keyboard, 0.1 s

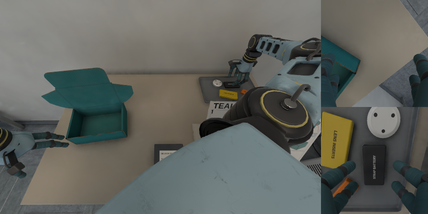R 439 544 545, 0 100 0, -4 0 100, 54, tips 19 -35 131, 19 35 131, -19 35 131, -19 -35 131. L -389 438 94, 0 100 -1, -72 0 -70, 112, tips 19 66 131, 19 -66 131, -19 -66 131, -19 66 131. Base. Head -40 57. Camera 608, 0 84 54, 100 0 0

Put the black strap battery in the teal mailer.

R> d1 f8
